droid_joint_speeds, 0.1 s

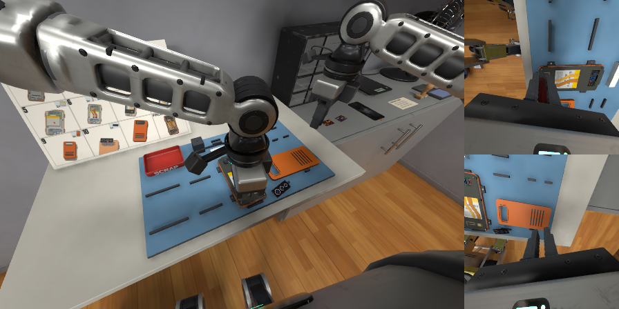R joints 81 67 -67 108 91 -105 9, 407 -328 140, 0 0 -100, 50 -86 0, 11. L joints 110 -5 -105 102 107 -70 5, 295 -90 80, 0 1 -100, 99 -10 0, 12. Torso joints 384. Base. Head -15 47. Camera 116 -20 406, 65 -17 -74, -26 -97 0

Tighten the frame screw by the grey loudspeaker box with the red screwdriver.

[0.00, 0.00, 0.00, 0.00, 0.00, 0.00, 0.00, 0.90, -0.24, 0.06, 0.19, 0.01, -0.24, -0.24, -2.10, 1.00, 0.002, 0.000, 0.000, 0.00, 0.00, 0.00]
